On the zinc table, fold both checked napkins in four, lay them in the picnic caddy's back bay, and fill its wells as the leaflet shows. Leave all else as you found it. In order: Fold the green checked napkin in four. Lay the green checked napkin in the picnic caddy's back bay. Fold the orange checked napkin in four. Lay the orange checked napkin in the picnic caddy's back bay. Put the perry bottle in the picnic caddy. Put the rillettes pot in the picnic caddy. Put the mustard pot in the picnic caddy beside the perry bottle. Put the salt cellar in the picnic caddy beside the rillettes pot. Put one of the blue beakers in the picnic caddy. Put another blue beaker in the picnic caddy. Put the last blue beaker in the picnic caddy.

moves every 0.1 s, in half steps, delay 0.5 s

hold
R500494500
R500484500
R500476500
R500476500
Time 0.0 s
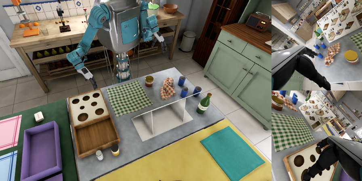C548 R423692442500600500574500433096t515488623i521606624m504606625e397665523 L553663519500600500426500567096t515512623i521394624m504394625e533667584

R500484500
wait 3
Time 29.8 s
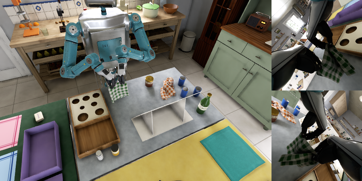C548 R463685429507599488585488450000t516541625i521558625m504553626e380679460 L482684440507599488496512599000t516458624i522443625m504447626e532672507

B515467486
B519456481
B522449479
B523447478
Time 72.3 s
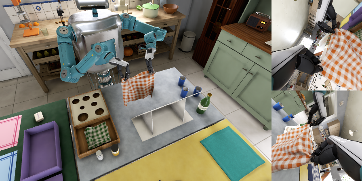C548 R490650411520587454594469484000t515535626i522548625m504548625e401657426 L530649429521587454523541588000t516464625i521449626m505452626e555639535

hold
hold
hold
hold
hold
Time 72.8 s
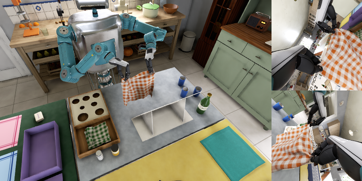C548 R490650411520587454594469484000t515535626i522548625m504548625e401657426 L530649429521587454523541588000t516464625i521449626m505452626e555639535

hold
hold
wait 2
R499522504502498500500 L499524504502500500500
R496548507503498503500 L496550507504502501500
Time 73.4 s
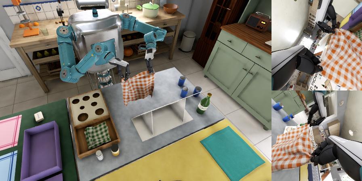C548 R490650411520587454594469484000t515535626i522548625m504548625e401657426 L530649429521587454523541588000t516464625i521449626m505452626e555639535

R492570515503496505500 L495574513506504501500
R491578522505496505500 L491584522508504502500
R485584538509496506500 L483586537510504502500
R478582550513496507500 L478584550514504503500
R474580560513494507500 L474582558515504506500
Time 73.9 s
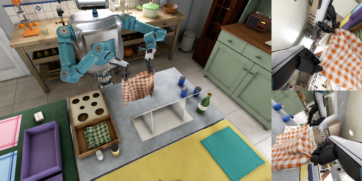C548 R490653411520587455594470484000t515535626i522548625m504548625e399660427 L530652429521587455523540589000t516464625i521449626m505452626e555641536

R473582562515494508500 L474582560515504506500
R472582559514496509500 L473582562515504506500
R472580559514496509500 L473580562515506506500
R474576560515496508500 L474576560515506506500e498508536
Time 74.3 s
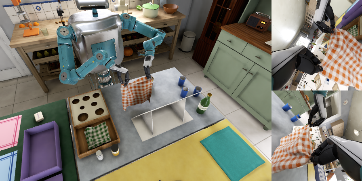C548 R488670417518590460596475486000t515535626i522548625m504548625e393669431 L527670435518590460525535590000t516464625i521449626m505452626e554648542

R474574560515496508500 L474576560517506506500e499506533
R474572560516496510500 L472572559517506506500
R472570559516494510500 L474570560517506506500
R474566560517494508500 L474568560517506506500
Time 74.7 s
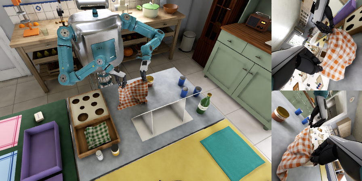C548 R482685429514594469597481487000t515535626i522548625m504548625e388675436 L522685447514594468526527593000t516464625i521449626m505452626e554651549

R474566560517496508500 L474566560517506506500
R474566558517496508500 L474564560519506507500
R474564558517494508500 L474562558519506507500
R473560555515496508500 L475560556515504506500
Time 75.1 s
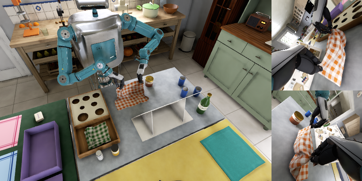C548 R477701442509597479599488488000t515535626i522548625m504548625e381682443 L516701460509597479530518594000t516464625i521449626m505452626e553653557

R475554554511498507500 L475556554511504505500
R479544546507498504500 L479546546
R485534538 L485534536504502501500
R491520521 L491520521
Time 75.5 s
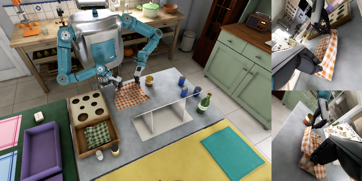C548 R470717457503600493600496491000t515535626i522548625m504548625e374687451 L510717475503600493534506594000t516463625i521449626m505452626e552656563

hold
hold
hold
hold
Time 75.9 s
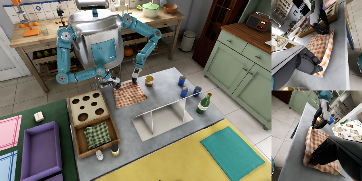C548 R465728468500600500600500493000t515535626i522548625m504548625e370689457 L505728485500600499536500593000t516463625i521449626m505452626e550658567

hold
R500500498 L502498500
hold
hold
hold
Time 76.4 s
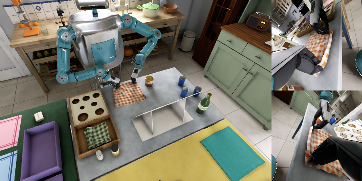C548 R464729469500600500600500493000t515536626i522548625m504548625e370690458 L504729487500600500536500593000t516463625i521449626m505452626e550659568

Rt501516495i498493497m501497498 Lt501486495i499507497m500504498
Rt501506497i499504500m500506499 Lt500495497i500498499m499495499
Rt501495499i499515501m500517502 Lt500506499i500488500m499483501
Rt501491499i500516501m500514500 Lt500511500i500485500m500487500
Rt501488500i499517500m500513500 Lt500512501i500486500m500488500
Rt500493500i500510499 Li500493500m500493499
Lt500502500i500498500m500496500
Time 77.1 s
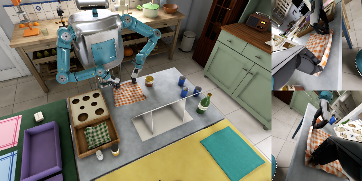C548 R464729469500600500600500493000t514536625i522548625m504550625e370689458 L504729487500600500536500593000t515463625i521448626m505450626e550658568

Ri500501500 Lm500498500
hold
hold
Rt500501500
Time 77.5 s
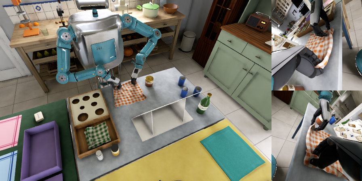C548 R464729469500600500600500493023t515527624i521565626m504565625e370689458 L504729487500600500536500593023t515473625i521433625m504436625e550658568

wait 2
R500476500t500494500i500505500m500506500 L500478500t500505500i500495500m500495500
R501452496t500490500i500510500m500510500 L503454495t500510500i500490500m500490500
R506440475500494500500 L510440476500510500500
R513444452500486500500 L517442455500522500500
R518464432500482500500 L523462436500530500500
R518484422500480500500 L526484426500534500500
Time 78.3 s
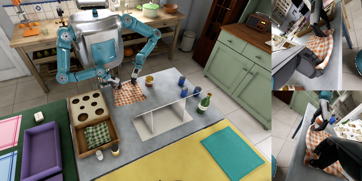C548 R464729469500600500600501493026t515526624i521568626m504568625e370689458 L504729487500600500536500593026t515474624i521432626m504432625e550658568

R519494418500478500500 L526494422500536500500e505490419
R519496418500478500500 L529496420500538500500
R519498418500480500500 L529496420500538500500
R519498418500480500500 L526498422500538500500
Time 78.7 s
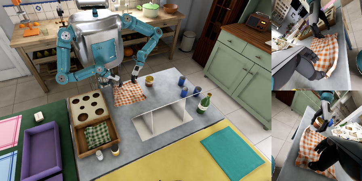C548 R466717462500600500600500500045t515517624i521577626m504577625e373685448 L507717481500600500545500589045t515483624i521423626m504423625e553653561

R519496420500480498500 L526496424500536500500
R518496424500480498500 L525496428500534500500
R515496438500484500500 L522496441498528500500
R510498455500488500500 L516498459498520500500
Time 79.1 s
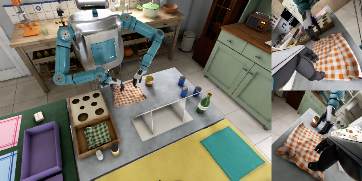C548 R470716445500600500599500515046t515517624i521578626m504577625e377677439 L513716464500600500567499574046t515483624i521423626m504423625e553652544

R507498479 L509500479
R501500494 L504500493
hold
L500500500500500500500
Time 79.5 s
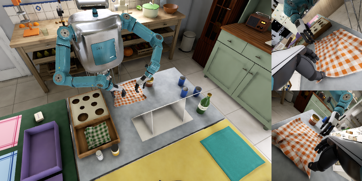C548 R474715431500600500596500528046t515517624i521578626m504577625e381673434 L518715450500600501582500557046t515483624i521423626m504423625e549653530

hold
hold
R480514497t500502500i500498500m500499500 L514516501500506500500t500498500i500502500m500502500
R463528493500502500500t500507499i500495499m500498499 L528532502500512500500
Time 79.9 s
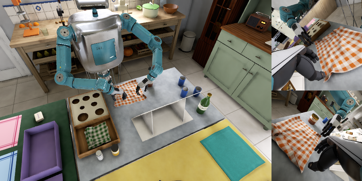C548 R475715425500600501594499533046t515517624i521578626m504577625e385671432 L520715444500600500587500549046t515483624i521423626m504423625e545653523

R453546491t500502500i500498500m500499500 L531548501500512500500
R457556492500502500500m500499500 L525556500500510500500
R472558496 L515556499500506498500
R490548498 L504544499
R500528502t500499500 L500524500
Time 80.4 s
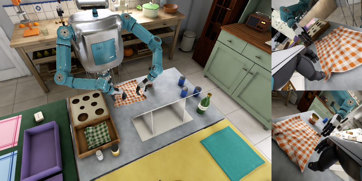C548 R472717424500600500595500532044t515517624i521577626m504577625e381671433 L522717445500600500589500546044t515483624i521424626m504424625e544654521

hold
L502500500
hold
hold
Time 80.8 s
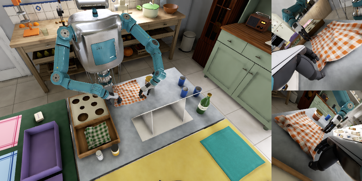C548 R465726423500600500595500531041t515519624i521575626m504576625e376674435 L526727445499600500591500541042t515481624i521424626m504425625e539658518

L500502500
R500504498 L500504500
R499508498 L500506500
R500508500 L500506500
R500506502 L500508500
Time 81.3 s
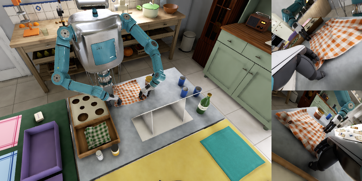C548 R465730423500600500595500531042t515518624i521575626m504576625e377675436 L526730445500600500591500541042t515481624i521424626m504425625e538659517

hold
R500506500500500502500
hold
Lt499500500
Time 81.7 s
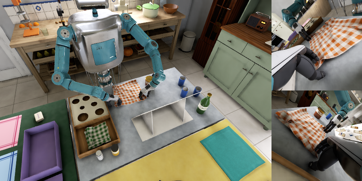C548 R465731423500600500595499531042t515518624i521575626m504576625e377675436 L526730445500600500591500541042t515481624i521425625m504425625e538659517

Rt500502500i500497499m500498500 Lt499498500i500503500m500502500
Rt500505500i500494500m500496500 Lt500495500i500505500m500505500
R498508500i500495500m500496500 Li500505500
Ri500496500m500496500 Lt500495500i500505500m500504500
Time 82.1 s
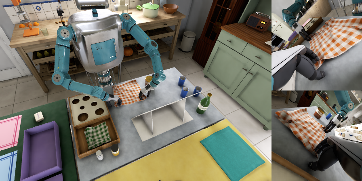C548 R465731423500600500595500531042t515518624i521575626m504575625e377675436 L526731444500600500591500541042t515482624i521425625m504425625e538659516

Rt500504500i500495500m500496500 Lt500495500i500505500m500504500
Rt500504500m500496500 Lt500495500i500505500m500504500
Rt500505500i500495500m500496500 Lt500494500i500505500m500505500
R498508501t500505500i500494500m500496500 Lt500494500i500506500m500505500
Rt500505500i500494500m500496501 Lt500494499m500505500
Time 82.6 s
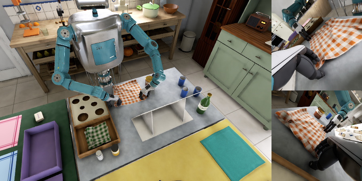C548 R465731423500600500595500531034t515521624i521570625m504571625e377675436 L526731444500600500591500541034t515479625i521430625m504430625e538659516

Rt500505500i500493500m500496501 L501506502t500494499m500505500
Rt500505500i500492499m500495500 Lt500495500i500501499m500505500
Rt500505500i500497499m500494500 L503508503m500505500
Rt500505500m500494500 Lt499497500m500505500
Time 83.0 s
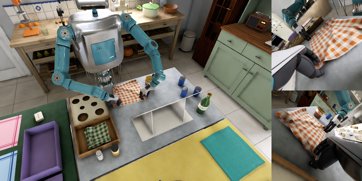C548 R465731423500600500595500531028t515524624i521567626m504567625e377675436 L526730444500600500591500541026t515474625i521433626m504435625e538659516

Rt500505500m500494500 L501508502t499495500i500501500m500505500
Rt500505500m500494500 Li500501500m500505500
R496510499t500505500m500494500 Lt500495500m500505500
Rt500505500m500499499 Lt500495500m500505500
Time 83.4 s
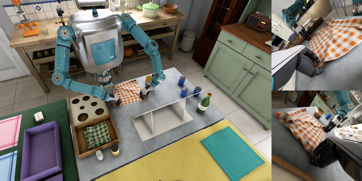C548 R466731423501600500595499531017t515530625i521564627m504561626e377675436 L526730444500600500591500541016t516468624i521434626m504441625e538659516

Rt500505500 Lt500495500m500506500
Rt500505500 Lt500495500m500500499
Rt500506500 Lt500493500
R498508500t500506500
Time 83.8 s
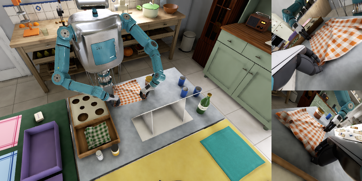C548 R466731423501600500595499531007t515536625i521563626m504555626e377675436 L526730444500600500591500541009t515463625i521433626m504446626e538659516

Rt499506499 Li500502500
Rt500505497i500497499m500498499 L500508500t501493497i500507499m500506499
Rt500511496i500492498m501495499 Lt501488495i499510498m500507498
Rt501514495i500489497m501494498 Lt501484494i499511497m500508497
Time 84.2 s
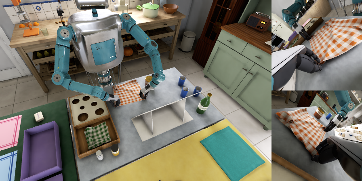C548 R465731423500600500595500531004t516541625i521562625m504557626e377675436 L526730444500600500591500541004t515459625i521433626m504447626e538659516

Li499510497
Rm500494498 Lm501506498
Rt500513495
hold
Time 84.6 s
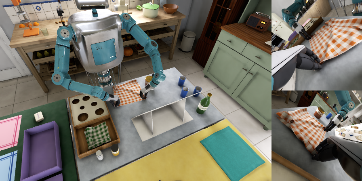C548 R465731423500600500595500531000t515545624i521561625m504555625e377675436 L526730444500600500591500541000t516456625i521436626m504448626e538659516

Li500507498
hold
hold
R498490501 L501490502
R498472501 L501474504
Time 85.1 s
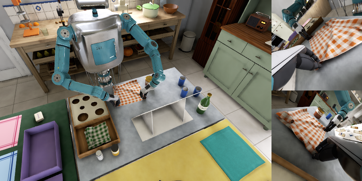C548 R466731423500600500595500531000t516546624i521559625m504554625e377675436 L525730444500600500591500541000t517453624i521439625m504449626e538659516

R500454500500502500500 L499454506500496500500
R501444502 L496444509500492500500
R505438503500504500500 L496440516500488500500
R507440504 L495440521501484502500
R506450501500504500500 L495450519501484502500
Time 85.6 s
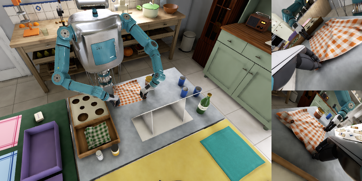C548 R465730423500600500595500531000t516546624i521559625m504554625e377675436 L526730445500600500591500541000t517453624i521440625m504449626e538659517

R503464503 L497464514500488500500
R502482500 L498482508
R502494500
L500500500501500502500
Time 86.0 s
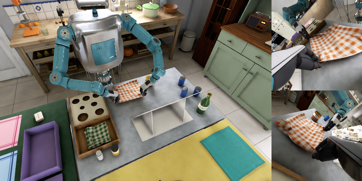C548 R466719424500600500596500530000t516547624i521559625m504553625e375672434 L525719447501600500589499545000t517453624i521440625m504449626e544655523

hold
hold
R499480506500502500500 L501480506
R498456510500504502500 L501454513500498500500e519474517
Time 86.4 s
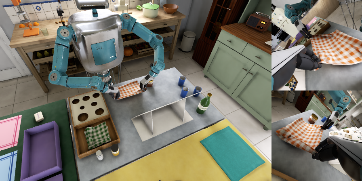C548 R467711424500600500596500528000t516547624i521559625m504553625e376670432 L524711450501600500585500553000t517453624i521440625m504449626e549652530

R498428516500504502500 L500428516500496500500
R499412520500504500500 L501412521500494500500
R496402524500504500500 L500402525
R493402529502506500500 L497402530500496500500
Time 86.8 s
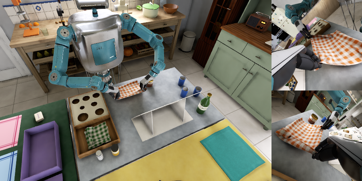C548 R467710424500600500596500528000t516547624i521559625m504553625e376669432 L524710450500600501585500553000t517453624i521440625m504449626e549652530

R491404537502506500500 L493406539500494500500
R488410544 L489410547e519456541
R483416556500504500500 L485416556502496500500
R477422564 L479422563502496500500
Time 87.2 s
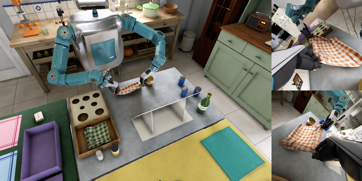C548 R467697427500600499597500525000t516547624i521559625m504553625e376666429 L524697453500600500583500555000t517453624i521440625m504449626e553646534

R473432572502504500500 L475432572
R472440578 L471438580501498502500
R469448581500502502500 L469446581501496502500
R470454577500502502500 L470454577
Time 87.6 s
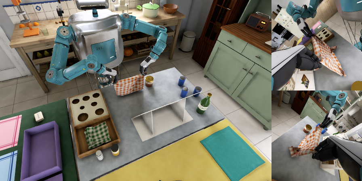C548 R465677435500600500598500522000t516547624i521559625m504553625e378660425 L523677461500600500581500558000t517452624i521440625m504449626e557637542

R475466562 L475466564
R482476543502502500500 L483476545502498500500
R491486522 L493488523
hold
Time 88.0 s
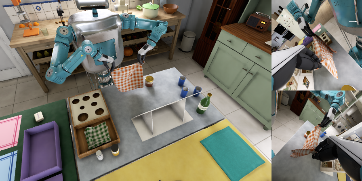C548 R459662450500600500598500519000t516547624i521559625m504553625e381654422 L518662476500600500580500560000t517452624i521440625m504449626e560630554

R500500500 L500500500
hold
hold
hold
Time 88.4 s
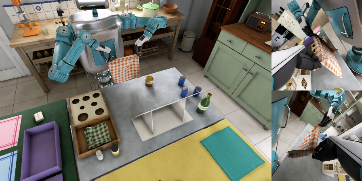C548 R454654464500600500599500517000t516547624i521559625m504553625e388649420 L512654490500600500579500562000t517452624i521440625m504449626e559626565

L500500500
hold
hold
hold
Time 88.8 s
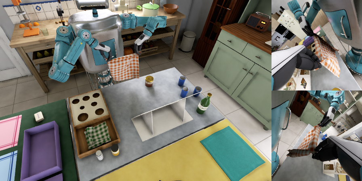C548 R454653464500600500599500517000t516547624i521559625m504553625e389649420 L512653490500600501579500562000t517452624i521440625m504449626e559626565

hold
hold
hold
hold
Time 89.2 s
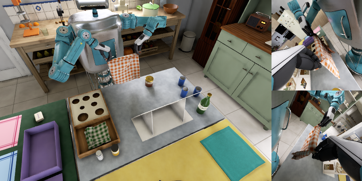C548 R454653464500600500599500517000t516547624i521559625m504553625e389649420 L512653490500600501579500562000t517452624i521440625m504449626e559626565

hold
hold
hold
hold
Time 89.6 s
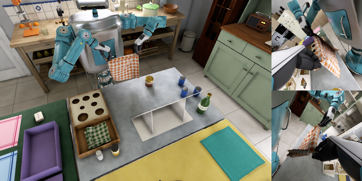C548 R454653464500600500599500517000t516547624i521559625m504553625e389649420 L512653490500600501579500562000t517452624i521440625m504449626e559626565

hold
hold
hold
hold
